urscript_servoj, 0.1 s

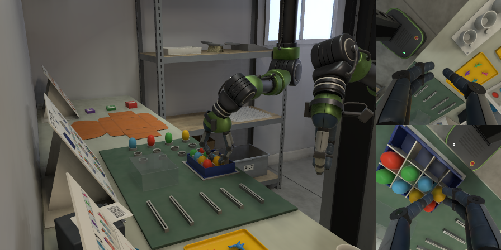R joints -30 -8 102 -39 -83 -104, 415 -110 864, 0 0 -100, -70 71 0, 16, tips 0 -18 145, 12 15 146, -12 15 147. L joints 6 -19 131 -21 -78 -148, 379 290 981, 0 0 -100, 77 64 0, 16, tips 0 17 146, 12 -16 146, -12 -16 146. Torso joints 736. Base. Camera 905 803 1266, -38 -88 -27, -92 40 -2
servoj([-0.5168, -0.1459, 1.7857, -0.6762, -1.4561, -1.8172]) # right
rq_move(223) # right
set_thumb([0.000, -0.018, 0.145]) # right
set_index([0.012, 0.015, 0.146]) # right
set_middle([-0.012, 0.015, 0.147]) # right
servoj([0.1019, -0.3342, 2.2889, -0.3720, -1.3619, -2.5812]) # left
rq_move(223) # left
set_thumb([0.000, 0.017, 0.146]) # left
set_index([0.012, -0.016, 0.146]) # left
set_middle([-0.012, -0.016, 0.146]) # left
set_torso([0.736])
set_base([0.000, 0.000, 0.0000])

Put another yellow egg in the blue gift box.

servoj([-0.5185, -0.1451, 1.7892, -0.6763, -1.4604, -1.8188]) # right
rq_move(251) # right
set_thumb([0.000, -0.017, 0.145]) # right
rq_move(224) # left
set_base([0.000, 0.000, 0.0001])
